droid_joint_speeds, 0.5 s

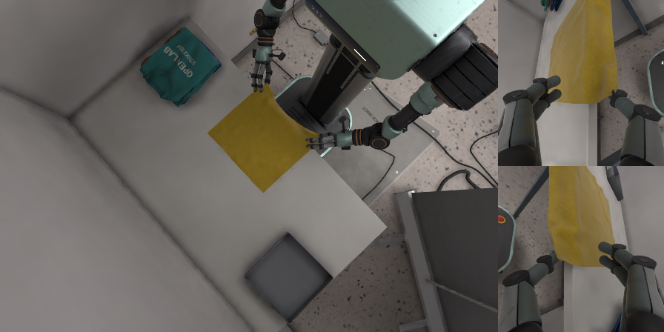R joints -38 8 71 121 -44 -120, 187 -172 29, 63 61 -48, 60 0 80, 58, tips 0 -40 145, 12 33 146, -12 36 147. L joints -37 3 69 118 -45 -122, 185 108 29, 63 -61 -47, -60 0 -80, 65, tips 0 44 146, 12 -38 147, -12 -38 147. Torso joints 942. Base. Camera 524 115 1322, -7 -7 -99, -74 67 0

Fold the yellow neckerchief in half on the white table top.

[0.00, 0.00, -0.04, 0.03, -0.02, -0.05, 0.67, 0.000, 0.014, 0.000, 0.000, -0.008, 0.000, 0.000, -0.013, 0.000, 0.01, 0.00, -0.05, 0.04, -0.02, -0.05, 0.62, 0.000, -0.015, 0.000, 0.000, 0.013, 0.000, 0.000, 0.014, 0.000, 0.000, 0.000, 0.000, 0.000]
